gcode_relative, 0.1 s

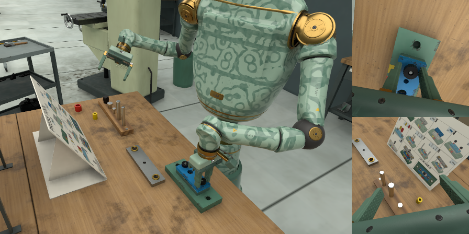R 272 -483 238, 74 36 -57, 62 -70 37, 110. L 372 132 69, 0 0 -100, 98 -19 -1, 35. Base. Camera 935 440 699, -67 -53 -52, -66 75 8

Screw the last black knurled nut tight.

T2 G91 G1 X0.6 Y0.0 Z-0.3 A-0.1 B-0.2 C12.1 S34.6
